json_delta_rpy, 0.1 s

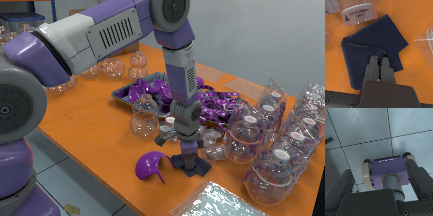R 492 31 934, 0 0 -100, 0 -100 0, 94. L 145 632 740, 12 20 -97, 66 -75 -7, 7. Camera 392 72 1290, -49 71 -50, 78 62 12

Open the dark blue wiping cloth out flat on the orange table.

{"left": {"grip": 0.00}}
